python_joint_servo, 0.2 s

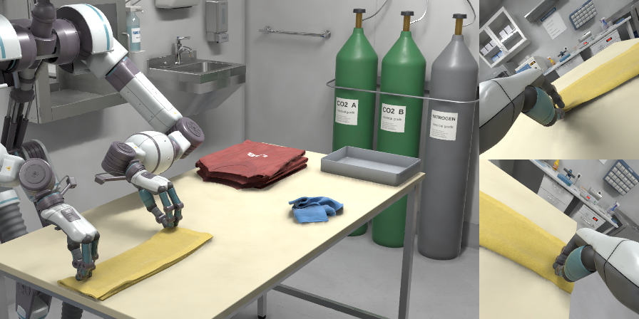R joints 73 71 -71 108 39 -49 55, 700 -406 25, 4 -1 -100, 100 -3 4, 0, tips 19 54 152, 30 63 155, 6 61 154. L joints 62 24 -73 114 -18 -85 77, 669 -63 31, 45 1 -89, -89 -3 -45, 0, tips 21 -47 152, 29 -68 154, 5 -64 155. Torso joints 472. Base. Camera 1883 -1396 764, -56 77 -29, 81 59 0
right.servo_j([1.282, 1.232, -1.233, 1.880, 0.683, -0.847, 0.959])
right.gripper.move(0.000)
right.move_thumb(0.019, 0.054, 0.152)
right.move_index(0.030, 0.063, 0.155)
right.move_middle(0.006, 0.061, 0.154)
left.servo_j([1.088, 0.424, -1.281, 1.982, -0.315, -1.489, 1.342])
left.gripper.move(0.000)
left.move_thumb(0.021, -0.047, 0.152)
left.move_index(0.029, -0.068, 0.154)
left.move_middle(0.005, -0.064, 0.155)
torso.move(0.472)
base.move(0.000, 0.000, 0.000)

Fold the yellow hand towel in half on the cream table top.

right.servo_j([1.263, 1.275, -1.232, 1.900, 0.692, -0.820, 0.956])
right.move_thumb(0.023, 0.067, 0.147)
right.move_index(0.030, 0.051, 0.150)
right.move_middle(0.006, 0.058, 0.152)
left.servo_j([1.073, 0.397, -1.299, 1.988, -0.362, -1.517, 1.345])
left.move_thumb(0.023, -0.061, 0.147)
left.move_index(0.029, -0.059, 0.151)
left.move_middle(0.006, -0.059, 0.152)
